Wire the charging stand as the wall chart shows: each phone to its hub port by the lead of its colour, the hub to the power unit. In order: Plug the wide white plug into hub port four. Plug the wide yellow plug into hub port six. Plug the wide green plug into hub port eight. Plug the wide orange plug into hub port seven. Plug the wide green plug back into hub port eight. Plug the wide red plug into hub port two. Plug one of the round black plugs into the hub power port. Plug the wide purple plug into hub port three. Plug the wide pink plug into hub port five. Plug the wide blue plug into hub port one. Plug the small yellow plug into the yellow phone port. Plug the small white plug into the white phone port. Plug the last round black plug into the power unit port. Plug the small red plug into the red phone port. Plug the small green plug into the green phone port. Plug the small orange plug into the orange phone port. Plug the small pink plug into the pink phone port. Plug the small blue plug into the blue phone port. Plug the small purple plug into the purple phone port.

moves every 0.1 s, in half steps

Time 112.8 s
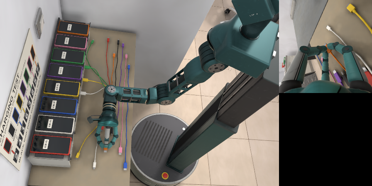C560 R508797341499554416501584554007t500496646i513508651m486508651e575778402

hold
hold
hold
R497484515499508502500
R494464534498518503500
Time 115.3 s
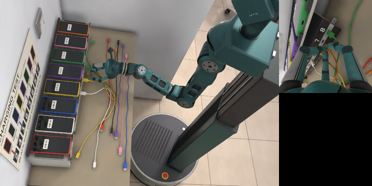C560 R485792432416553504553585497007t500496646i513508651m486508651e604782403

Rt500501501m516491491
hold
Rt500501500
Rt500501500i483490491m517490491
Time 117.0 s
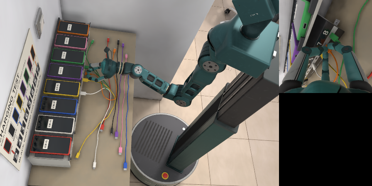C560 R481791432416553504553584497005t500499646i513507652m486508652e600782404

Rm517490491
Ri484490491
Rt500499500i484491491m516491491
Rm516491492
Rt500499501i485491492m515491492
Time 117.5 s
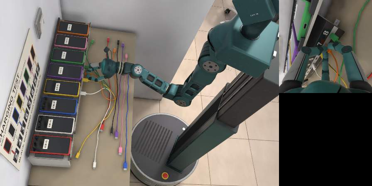C560 R481791432416554504553584497006t500497647i513507652m486508652e600782405

R493502500i484491491m516491491
R491502499t500501500i483490491m517490491
R488502500t500501499i484491491m516491491
R486502500t500500499i485491492
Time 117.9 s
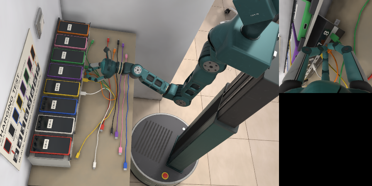C560 R480791432416554504553584497005t500498647i513507652m486508652e599782405

R486502500t500499500m515491492
R486502500t500499501
R481504500t500501500i483490491m517490491
R477504499t500502499i482490490m518490490
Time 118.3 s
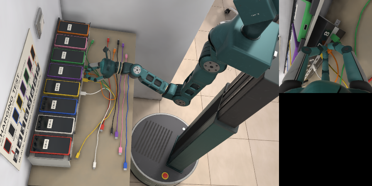C560 R479791432416554504554584497005t500498647i513507652m487508652e598782405

R477502499i483490490m517490490
R477504499t500499500i484491491m516491491
Rm514492492
Rt500499501i486492492
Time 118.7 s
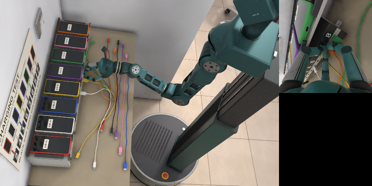C560 R478791432416554504554584497004t500497647i512507652m488507652e597782406

R493506500
R498506499i485491491m515492492
Ri486492492m514492492
R498504499t500499500m513492492
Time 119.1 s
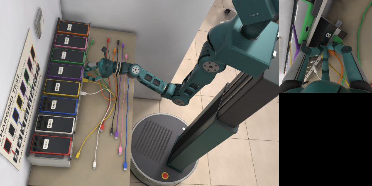C560 R478791432416553504553585497004t500497647i512507652m488507652e597782405

Rt500498501i488493493m512493493
Rm511493494
Ri489493494
hold
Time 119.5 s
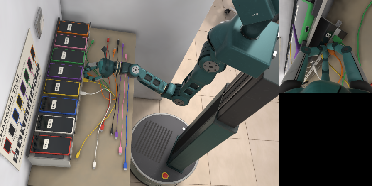C560 R478791432416553504553585497005t500496648i512507652m488507652e597782405

Rt500497501i492495495m508495495
Rt500490503i499500498m501499498
Rt500485504i506503500m495503500
Rt500484504i507504501m493504501
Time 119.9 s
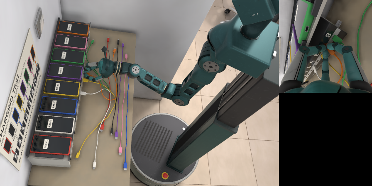C560 R478791432416553504553585497009t500491648i512507651m487507651e597782405

Rt500483505i508505501m492504501
Rt500482506i508505502m492504502
Rt500482506i507504502m493504502
Rt500481506i507504502
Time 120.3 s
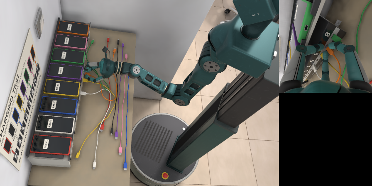C560 R479791432416554504553584497018t500486649i516509651m483510651e598782405

Rt500480506i507504502m493504502
Rt500479507
Rt500478508i507504503m494504503
Rt500478508
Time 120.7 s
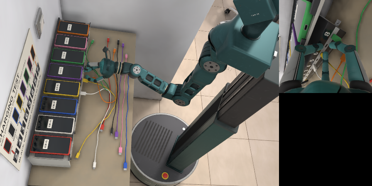C560 R479791432416554504553584497023t500484649i518511652m481511652e598782405

Rt500476508
Rt500476508m495503502
R490504501t500475508
R497506501t500474508
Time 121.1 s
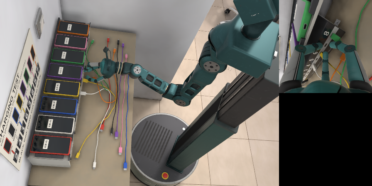C560 R480791432416554504554584497026t500481651i520511653m481511653e598782405

R502506501
R502506501
R500504500i502501501m497502501
Rt500482503m499501500
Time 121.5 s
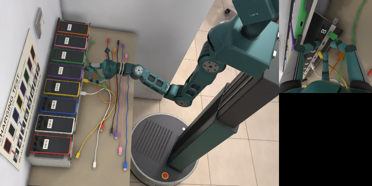C560 R482793432416554504553584497034t500474654i522513654m478512654e601782404

Rt500485503i501500500
Rt500487503m500500499
Rt500490502i499500499
Rt500491502m501500499
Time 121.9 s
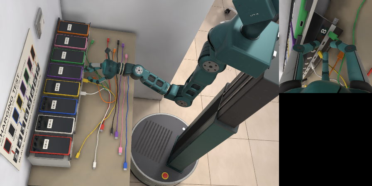C560 R482792432416553504553585497033t500473654i521512653m479512653e601782404

Rt500498501i498499499m501499500
R497498501t500507500i495497500m504498500
R502496501t500508499i495497500m504498500
R509490501t500509499i495497500m505497500
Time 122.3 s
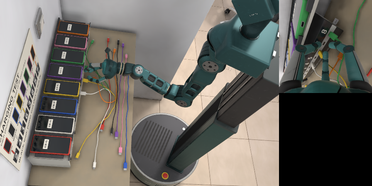C560 R482792432416554504553584497023t500479654i516510653m483510653e601782404

R514482500t500506498i496498499m503498499
R522472500t500509496i491495495m509495496
R524466499t500501500i499500500m501499500
R522466500
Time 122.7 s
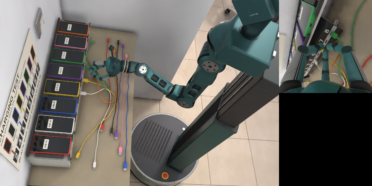C560 R487786432416553504553585497011t500486652i511507651m488507651e604782403

R517472499
R512482500t500499500
hold
hold
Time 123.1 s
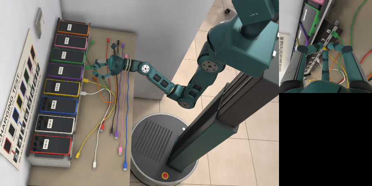C560 R489783432416554504553584497016t500484652i514508653m486508652e605782402

hold
hold
R501500491502494494500t500498500i502501500m498501500
R505498482504488486500
R509498475505482477500
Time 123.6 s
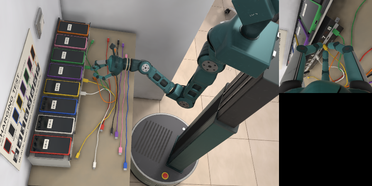C560 R489782429419559500559581502019t500482652i515509653m485509652e604782403

R511500469506480468500
R510504466506480461500
R512508463504484457500
R514516464503488454500
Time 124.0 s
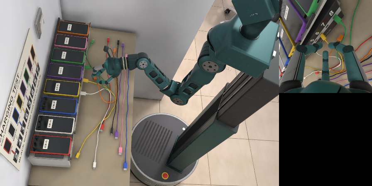C560 R493784421440579493578561514020t500482652i516509653m484509652e596782406

R513524465503492454500
R513528473502496461500
R510526480501498469500
R506516490501498484500
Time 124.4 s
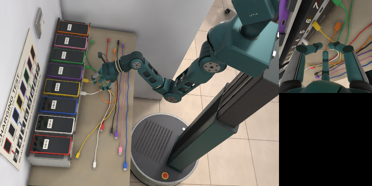C560 R495790416462592493591539517020t500482652i516509653m484509652e587781408

hold
hold
hold
R498510506500490496500
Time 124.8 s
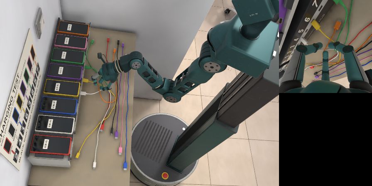C560 R496791416463593493591538518020t500482652i516509653m484509652e586781408

R498520511501484491500
R497524508500488493500
R498522503
R500518500
